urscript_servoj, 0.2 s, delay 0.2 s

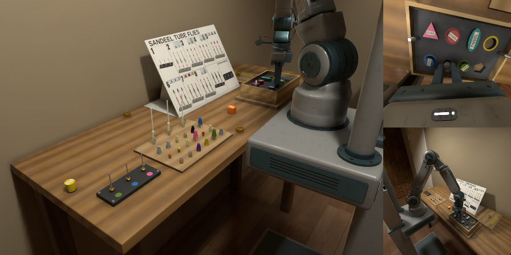R joints 27 27 -29 126 24 32 -87, 307 -313 82, 0 0 -100, 23 -97 0, 17. Torso joints 561. Base. Camera -131 836 480, 54 -71 -46, -80 -60 -3
servoj([0.4770, 0.4776, -0.4974, 2.1973, 0.4219, 0.5542, -1.5270])
rq_move(215)
set_torso([0.561])
set_base([0.000, 0.000, 0.0000])

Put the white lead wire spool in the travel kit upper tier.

servoj([0.4792, 0.4847, -0.4924, 2.1930, 0.4259, 0.5515, -1.5277])
rq_move(254)
set_base([0.000, 0.000, 0.0003])
